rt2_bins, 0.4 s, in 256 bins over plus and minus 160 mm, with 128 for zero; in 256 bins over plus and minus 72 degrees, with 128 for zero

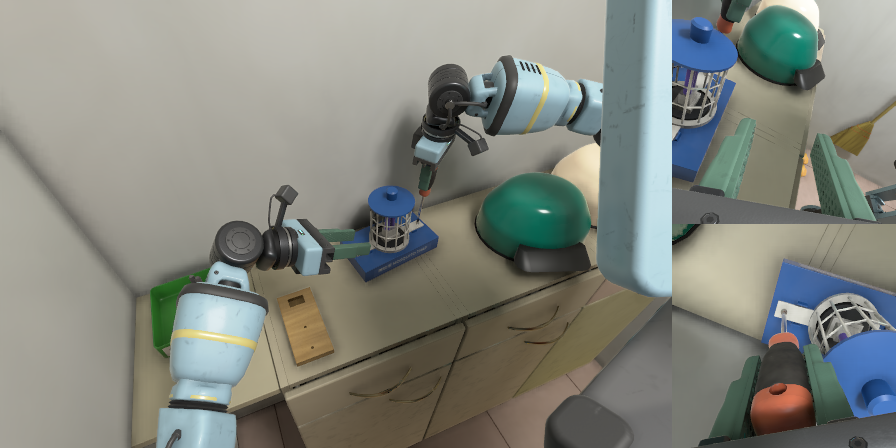R 594 -174 193, 10 -2 -100, -39 92 -6, 31. L 523 76 219, -19 -91 -36, -97 10 24, 44. Base. Camera 176 323 690, 61 -37 -71, -57 -82 -6

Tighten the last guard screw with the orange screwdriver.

0 128 128 125 128 128 130 254 128 128 128 128 128 128 154 128 128 128
